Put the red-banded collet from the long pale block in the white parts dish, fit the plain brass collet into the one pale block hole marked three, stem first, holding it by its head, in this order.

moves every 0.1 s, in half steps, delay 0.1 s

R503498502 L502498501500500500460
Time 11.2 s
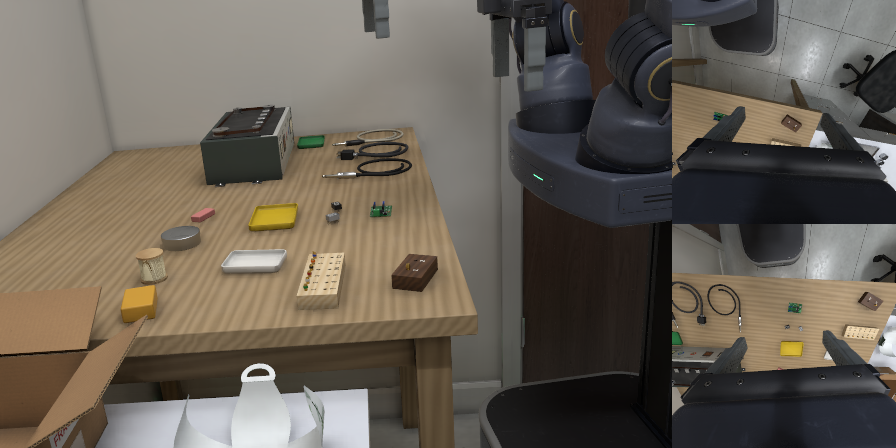C520 R514529537500600500510500401110e570468592 L554542474500600500509500400110e630466483

L493504500500496500460
L480512497500490500460
R501500503 L458526492500482500500
L435540487500474500460
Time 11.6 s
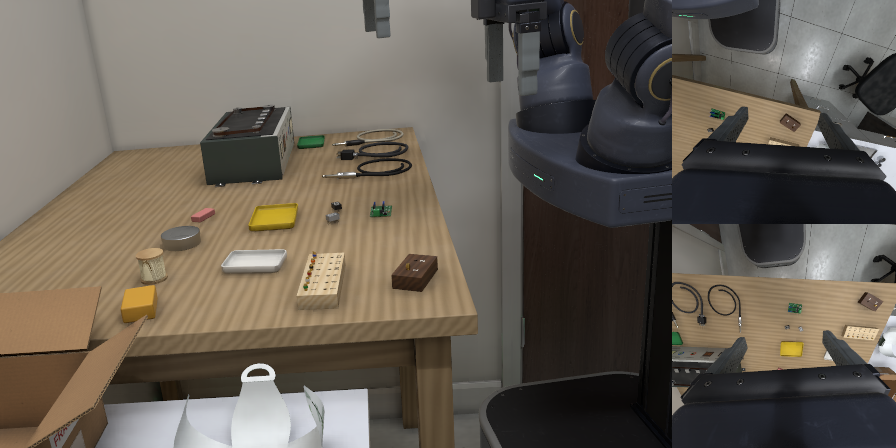C520 R514529537500600500510500401110e570468592 L551544473500600500514500401095e628465482

L418550484500466500460
L412554483499462502460
L413552481499462502460
L411554480499462502500
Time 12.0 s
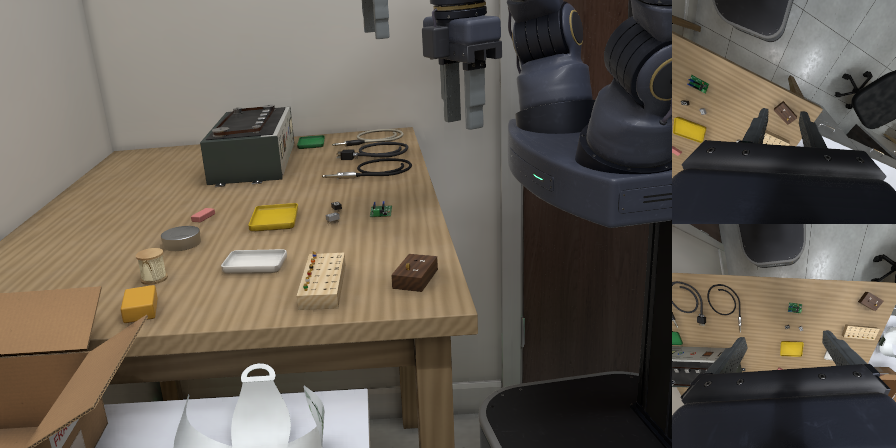C520 R514529537500600500510500401110e570468592 L534554469501600500538500407037e608465480

L410552481499464502500
L410554481499464502500
L412552483499462502500
L410554481499462502500
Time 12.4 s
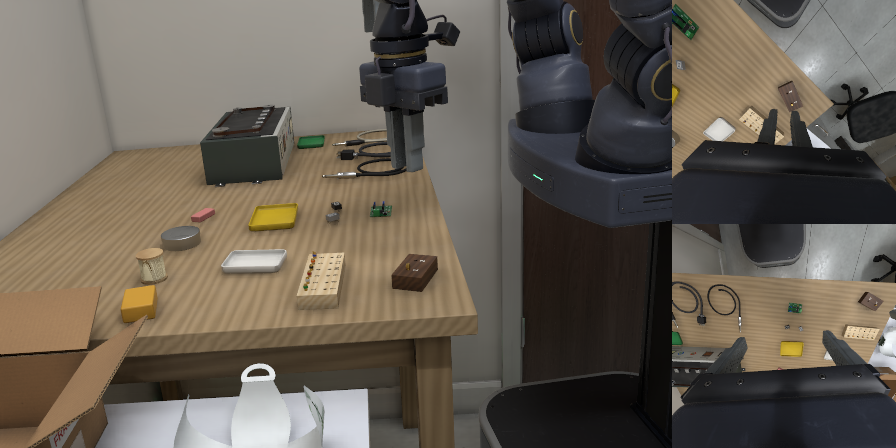C520 R514529537500600500510500401110e570468593 L515566465501600500561500420019e586470479

L410554481499462502500
L408554480499462502500
L413552481499464502500
L415554482499464502500
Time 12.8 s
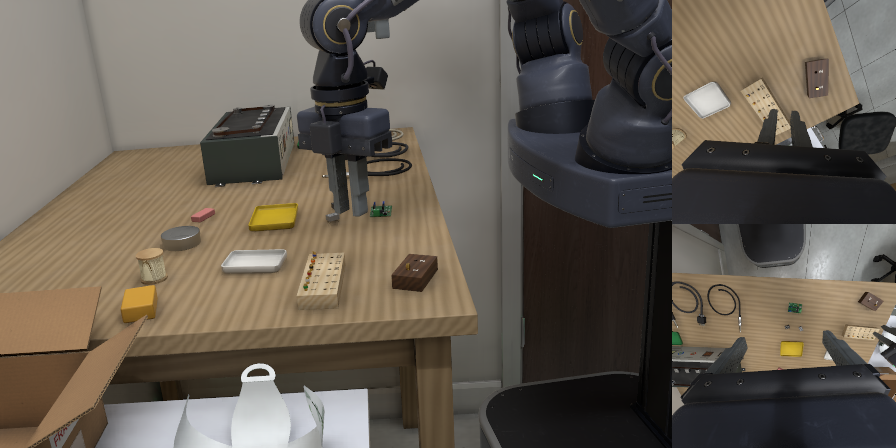C520 R514529537500600500510500401110e570468593 L496578460501600500580499440019e566481478

L435548487499472502500
L460538492499484502500
L483522497498492503500
L496508500
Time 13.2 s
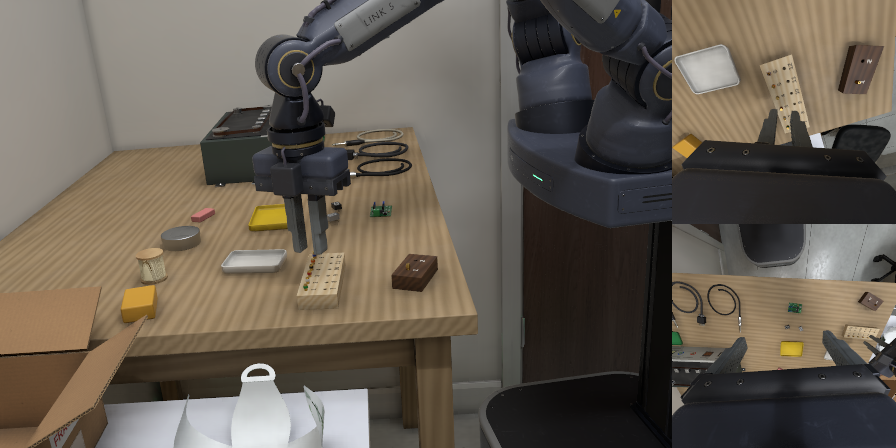C520 R514529537500600500510500401110e570468593 L484587457501600500589499454019e552494479

L501500503
hold
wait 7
L502496504
hold
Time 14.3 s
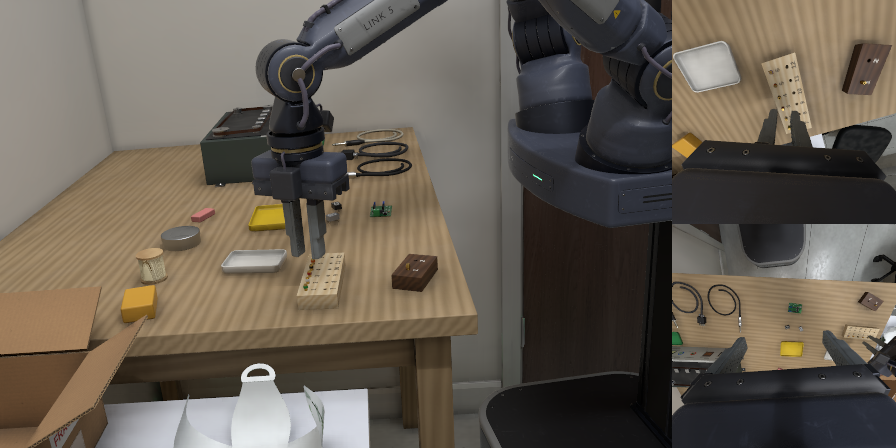C520 R514529537500600500510500401110e570468593 L484588457500600499589500455019e552495479

hold
L503496502
hold
hold
L502504501
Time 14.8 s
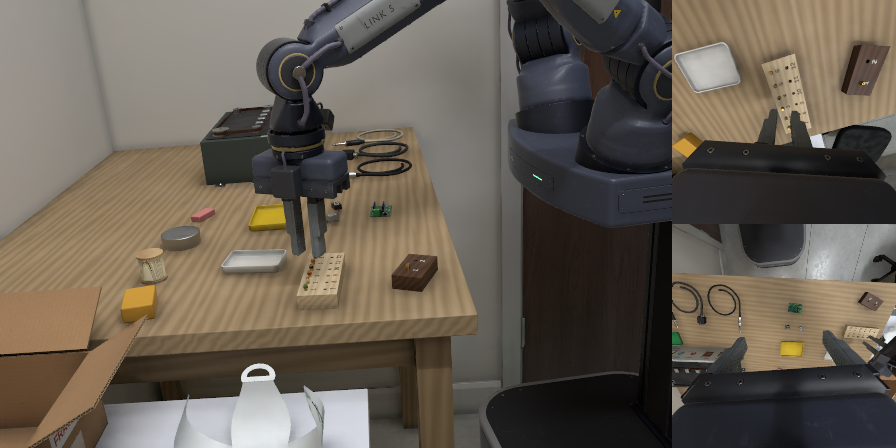C520 R514529537500600500510500401110e570468593 L484588458500600499589500455019e552495479

L500514500
L500522500
L500526500
L502524501
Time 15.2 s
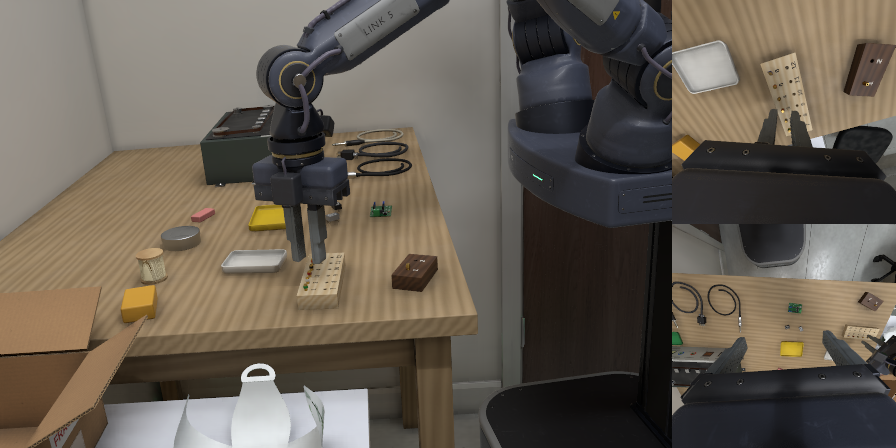C520 R514529537500600500510500401110e570468593 L484590457500600499589500455019e551496479

L503518502
L502512504502500501500
hold
L502498501500500500500
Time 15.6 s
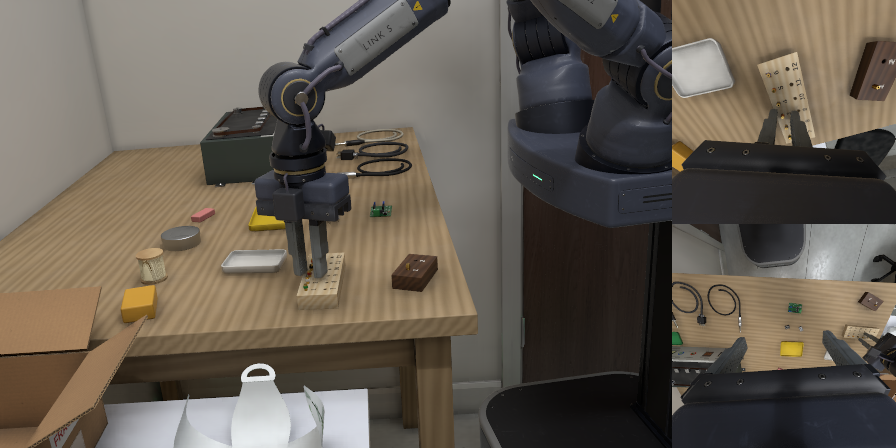C520 R514529537500600500510500401110e570468593 L484595457500600500589500455019e550498478

L502496501500500500481
hold
hold
hold
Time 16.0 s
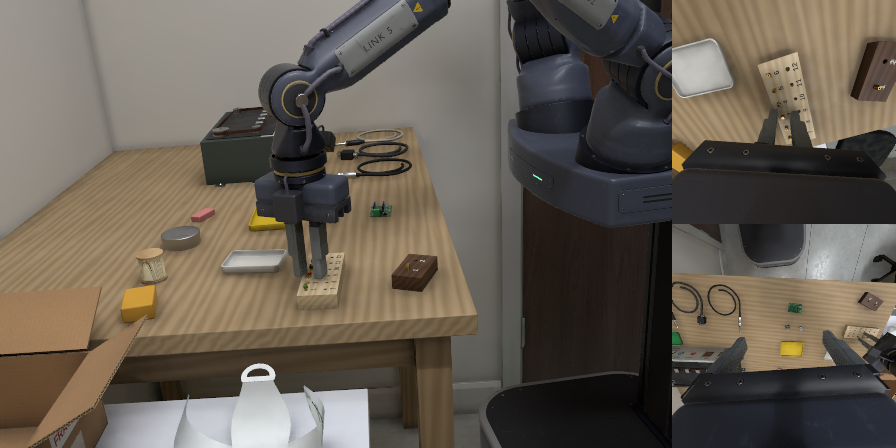C520 R514529537500600500510500401110e570468593 L484595457500600501589500455013e550498478

hold
hold
hold
hold
L502488501
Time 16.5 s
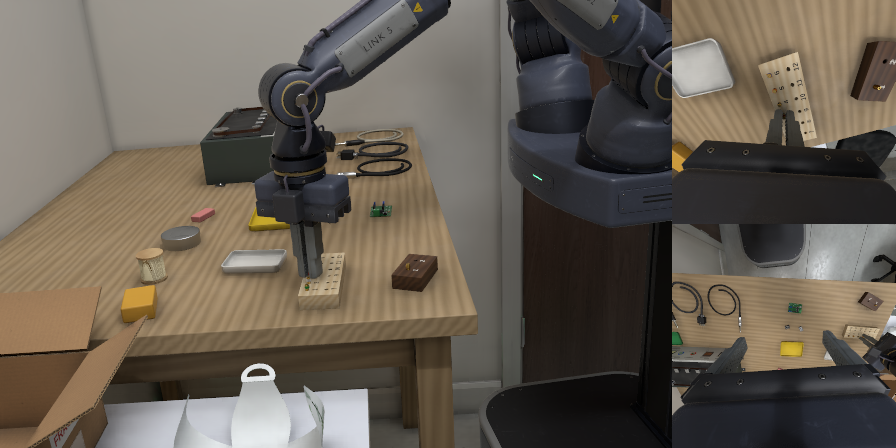C520 R514529537500600500510500401110e570468593 L484595457500600501589500455005e550498478

L502480501
L502472501
L502472501
L501478503498500499500
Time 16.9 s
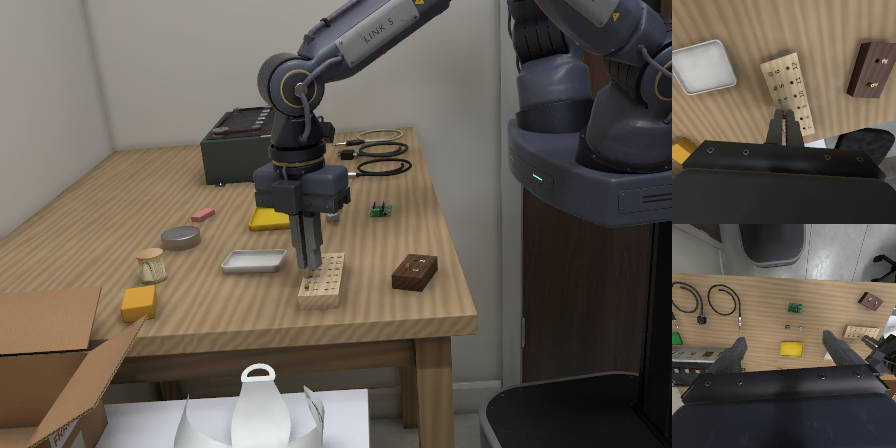C520 R514529537500600500510500401110e570468593 L484591457500600500589501455005e551497478

hold
hold
hold
L496488510
L486478522
